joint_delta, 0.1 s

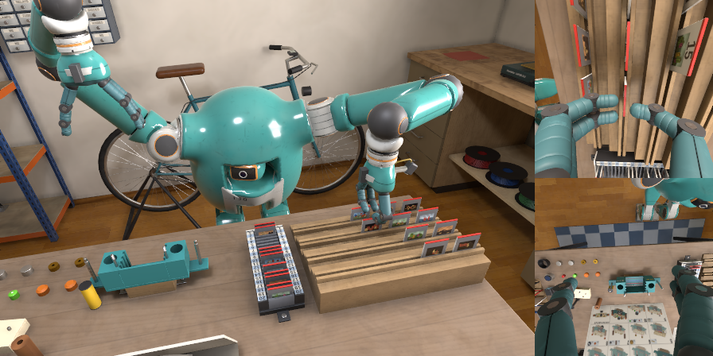R joints 45 143 22 93 -32 115 123, 311 -310 324, 0 0 -100, 0 100 0, 126, tips 0 -75 146, 12 74 147, -12 74 147. L joints 131 85 -81 114 -68 95 57, 455 241 85, 0 -1 -100, 100 -1 0, 14, tips 0 16 130, 12 -15 130, -12 -15 130. Torso joints 352. Base. Camera 1010 -64 598, -83 11 -55, 17 98 -6

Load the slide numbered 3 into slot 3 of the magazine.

L486502497510489485502489t500494500i500505501m500505501 B500500500
